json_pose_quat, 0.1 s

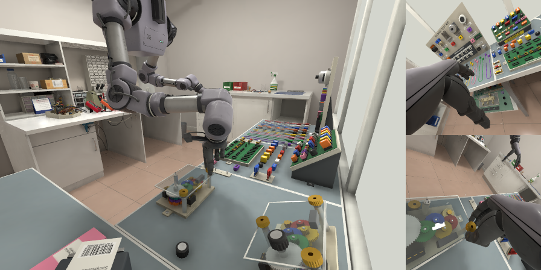R 398 -321 85, 2 0 -100, -29 96 -1, 23, tips 15 29 124, 22 67 125, 5 66 125, -11 40 66, -27 38 59. L 290 320 190, 24 0 -97, -97 0 -24, 96, tips 15 12 123, 26 -105 124, 5 -106 125, -16 -106 122, -40 -102 103. Base. Camera 503 -867 391, -22 92 -31, 97 22 -1
{"right": {"position": [0.398, -0.321, 0.085], "rotation": [0.010, -0.147, 0.989, -0.002], "gripper": 0.023, "thumb": [0.015, 0.029, 0.124], "index": [0.022, 0.067, 0.125], "middle": [0.005, 0.066, 0.125], "ring": [-0.011, 0.040, 0.066], "little": [-0.027, 0.038, 0.059]}, "left": {"position": [0.290, 0.320, 0.190], "rotation": [0.087, -0.700, 0.703, -0.085], "gripper": 0.096, "thumb": [0.015, 0.012, 0.123], "index": [0.026, -0.105, 0.124], "middle": [0.005, -0.106, 0.125], "ring": [-0.016, -0.106, 0.122], "little": [-0.040, -0.102, 0.103]}, "base": [0.000, 0.000, 0.000]}

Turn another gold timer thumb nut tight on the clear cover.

{"right": {"position": [0.396, -0.320, 0.087], "rotation": [0.001, -0.215, 0.977, -0.002], "gripper": 0.018, "thumb": [0.015, 0.032, 0.124], "index": [0.022, 0.068, 0.125], "middle": [0.005, 0.061, 0.125], "ring": [-0.012, 0.041, 0.065]}, "left": {"position": [0.290, 0.320, 0.189], "rotation": [0.086, -0.700, 0.703, -0.085]}}
